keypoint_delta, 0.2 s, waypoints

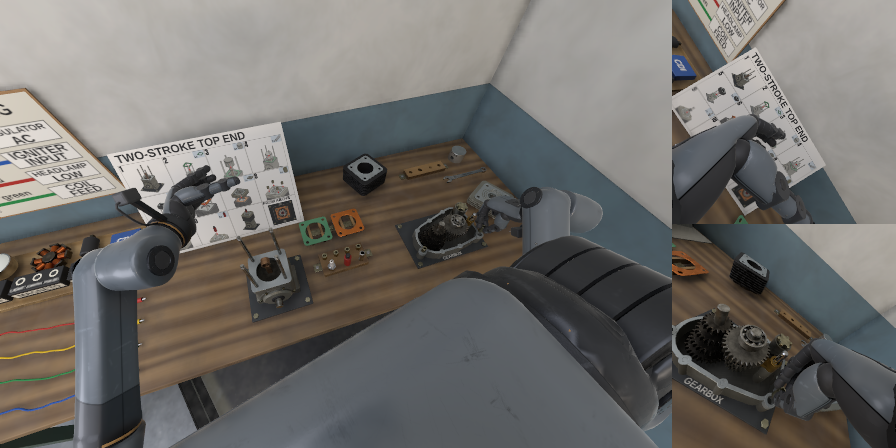R 420 601 390, 0 100 -1, -27 1 96, 1, tips 16 37 123, 24 56 125, 6 53 124, -14 43 56. L -240 383 366, 63 10 77, 74 -40 -55, 96, tips 17 13 122, 29 -106 123, 6 -107 125, -18 -107 121. Base. Camera 678, 0 83 55, 100 0 0

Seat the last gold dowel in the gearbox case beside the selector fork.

R502509495498500504501499495t503517494i499488495m500494497r500499501 L500500500 B500500501
